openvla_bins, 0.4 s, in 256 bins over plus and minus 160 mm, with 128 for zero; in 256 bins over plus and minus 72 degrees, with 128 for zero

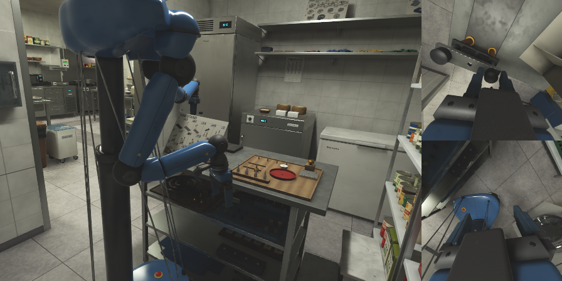R 45 226 952, 9 94 32, 45 25 -86, 94. L -132 -206 1821, -5 96 27, -29 24 -93, 39. Base. Camera 1383, 5 -96 -26

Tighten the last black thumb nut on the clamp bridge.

128 128 128 128 128 128 255 128 128 128 132 52 107 105 128 128 128
